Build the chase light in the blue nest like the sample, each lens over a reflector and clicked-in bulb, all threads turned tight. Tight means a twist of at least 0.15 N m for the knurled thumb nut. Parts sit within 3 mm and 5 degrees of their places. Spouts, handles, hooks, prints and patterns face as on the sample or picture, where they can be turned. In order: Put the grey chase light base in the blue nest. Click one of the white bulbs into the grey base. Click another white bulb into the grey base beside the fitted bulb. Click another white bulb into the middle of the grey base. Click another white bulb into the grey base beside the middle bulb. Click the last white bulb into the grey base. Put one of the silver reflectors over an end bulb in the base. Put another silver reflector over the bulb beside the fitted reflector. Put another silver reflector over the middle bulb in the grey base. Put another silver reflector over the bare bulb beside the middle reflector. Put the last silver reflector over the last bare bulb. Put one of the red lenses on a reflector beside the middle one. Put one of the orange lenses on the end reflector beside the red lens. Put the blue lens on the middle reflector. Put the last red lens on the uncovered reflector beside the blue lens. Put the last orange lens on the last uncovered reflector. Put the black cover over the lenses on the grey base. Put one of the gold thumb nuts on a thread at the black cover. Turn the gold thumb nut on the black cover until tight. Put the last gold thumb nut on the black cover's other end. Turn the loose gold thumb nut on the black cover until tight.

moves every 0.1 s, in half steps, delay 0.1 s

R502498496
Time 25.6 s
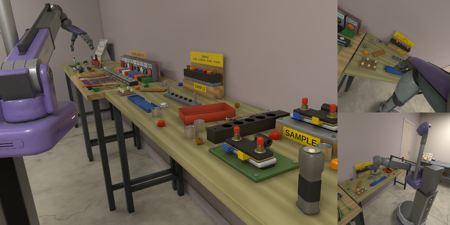C517 R377524659500600500600500499093t515490622i521603619m504605623r487605619l472601598e354481631

hold
Ri501500500r500493502l500498501
R503498499i502500500m501500500r500464501l501481507
Rm502500500r501441485l504457503
Ri502500500m502500500r503437465l509439482
Rr505459461l509450468
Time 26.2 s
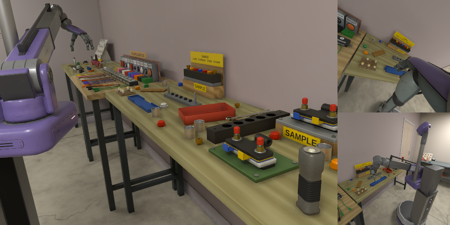C517 R377524659500600500600500499093t515490622i523603619m505605623r487560616l473573605e354481631

Rr503483470
Rr501497490l503491483
Rr500499493l502498494
R514504493500498500500t500504500i500497501m500496500l501499497
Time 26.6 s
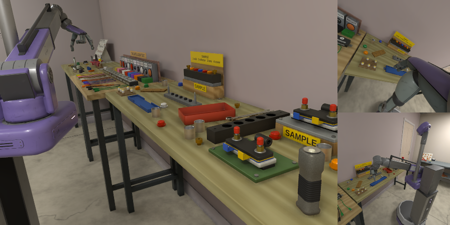C517 R377524659500600500600500499093t515490622i524603619m506605623r491532582l481533573e354481631

R532510486500496500500t500507500i500494502m500493500l501500498
R558520477500494500500t500510500i500491503m500490500
R580530472500492500500t500511500i500492502m500489500
R595536467502490501500t500510500i500491502m500490500
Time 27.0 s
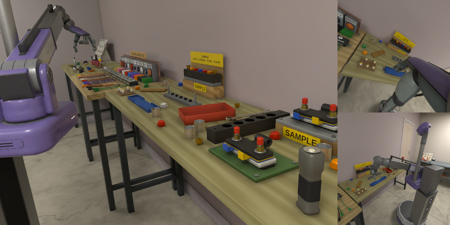C517 R386527656500600500600500503084t515498622i524596621m506597623r491532578l482532571e363485626

R600538465502490501500t500505500i500496501m500495500
R599536463500490500500t500503500i500497501m500497500
R601538463500490500500i500496501
R600538465500488500500t500512500i499490501m500493500r500499496l501499498
